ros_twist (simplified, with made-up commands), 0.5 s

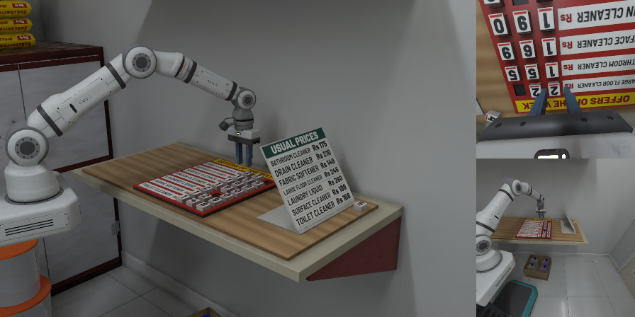R 738 -89 942, 0 -1 -100, -27 96 -1, 33. Base. Camera -110 -1522 1501, 47 82 -31, 86 -50 -1

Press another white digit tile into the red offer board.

twist: {linear: {x: -0.084, y: 0.012, z: 0.098}, angular: {x: 0.00, y: 0.00, z: 0.00}}
gripper: {position: 0.033}
cmd_vel: {linear: {x: 0.000, y: 0.000}, angular: {z: 0.000}}
